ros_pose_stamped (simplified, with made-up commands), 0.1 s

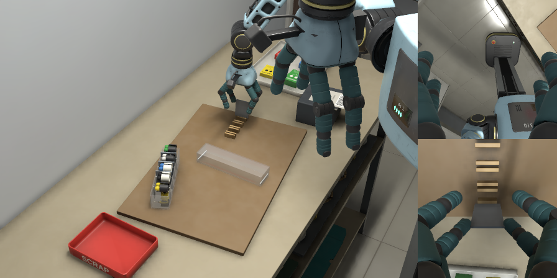R 236 -590 84, 0 0 -100, 74 -67 0, 53, tips 19 -34 131, 19 34 131, -19 27 131, -19 -27 131. L 462 196 634, 0 0 -100, 0 -100 0, 112, tips 19 66 131, 19 -66 131, -19 -66 131, -19 66 131. Base. Camera 766 705 1040, -25 -75 -61, -95 32 0
right_pose: {position: {x: 0.2364, y: -0.5903, z: 0.0840}, orientation: {x: 0.913, y: 0.408, z: 0.001, w: 0.001}}
right_gripper: {position: 0.0527}
right_thumb: {thumb_x: 0.0186, thumb_y: -0.0344, thumb_z: 0.1309}
right_index: {index_x: 0.0186, index_y: 0.0344, index_z: 0.1311}
right_middle: {middle_x: -0.0186, middle_y: 0.0271, middle_z: 0.1311}
right_ring: {ring_x: -0.0186, ring_y: -0.0274, ring_z: 0.1313}
left_pose: {position: {x: 0.4624, y: 0.1961, z: 0.6341}, orientation: {x: -1.000, y: 0.000, z: 0.000, w: 0.001}}
left_gripper: {position: 0.1117}
left_thumb: {thumb_x: 0.0186, thumb_y: 0.0661, thumb_z: 0.1311}
left_index: {index_x: 0.0186, index_y: -0.0661, index_z: 0.1310}
left_middle: {middle_x: -0.0186, middle_y: -0.0661, middle_z: 0.1310}
left_ring: {ring_x: -0.0186, ring_y: 0.0661, ring_z: 0.1310}
base: {forward: 0.0000, left: 0.0000, turn_left: 0.000}

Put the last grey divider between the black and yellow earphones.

right_pose: {position: {x: 0.2364, y: -0.5894, z: 0.1215}, orientation: {x: 0.913, y: 0.407, z: 0.001, w: 0.000}}
right_gripper: {position: 0.0522}
right_thumb: {thumb_x: 0.0186, thumb_y: -0.0340, thumb_z: 0.1309}
right_index: {index_x: 0.0186, index_y: 0.0338, index_z: 0.1311}
right_middle: {middle_x: -0.0186, middle_y: 0.0214, middle_z: 0.1304}
right_ring: {ring_x: -0.0186, ring_y: -0.0207, ring_z: 0.1301}
left_pose: {position: {x: 0.4624, y: 0.1964, z: 0.6341}, orientation: {x: -1.000, y: 0.000, z: 0.000, w: 0.000}}
